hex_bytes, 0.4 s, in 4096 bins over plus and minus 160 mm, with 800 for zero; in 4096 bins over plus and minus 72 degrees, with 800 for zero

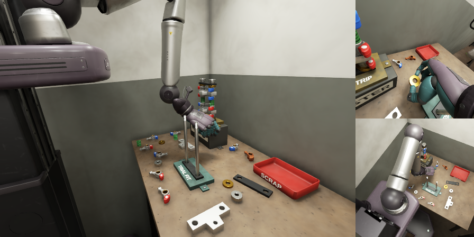R 108 281 619, 19 94 28, 85 -2 -52, 18, tips 17 23 106, 18 67 108, 6 45 64, -10 43 57, -22 42 51. Base. Camera 372, -2 30 95, 100 6 0

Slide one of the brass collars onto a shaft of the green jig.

6D97843137BB7FD8B6F8D80B81F7F880E7CD7ED8008007EF7FA7FF7F2800800800800800800
